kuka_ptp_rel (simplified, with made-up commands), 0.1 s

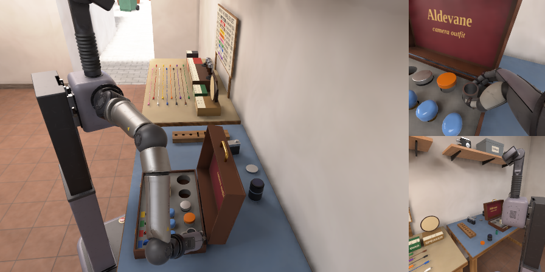R joints 141 78 -74 66 -106 84 85, 159 -565 53, 28 60 -75, 90 -44 -1, 27, tips 13 21 104, 20 61 105, 5 59 104, -9 36 47. Torso joints 833. Base. Camera -111 -1015 803, 46 69 -56, 84 -54 4

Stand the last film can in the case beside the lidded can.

GRIP(12.1)
SET_thumb({thumb_x -0.1, thumb_y -3.2, thumb_z 1.1})
SET_index({index_x 0.0, index_y 2.1, index_z 0.4})
